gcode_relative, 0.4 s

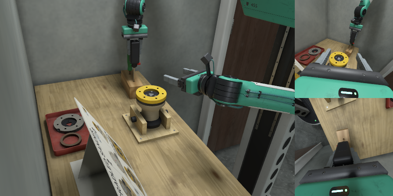R 226 -573 229, -1 0 -100, 92 -38 -1, 42. L 319 -201 288, 0 -99 -17, -100 0 0, 85. Base. Camera 954 381 710, -56 -65 -52, -77 63 4

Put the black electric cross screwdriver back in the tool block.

T1 G91 G1 X-0.4 Y0.5 Z-44.9 A0.0 B0.0 C0.0 S32.0
T2 G91 G1 X0.0 Y0.4 Z0.1
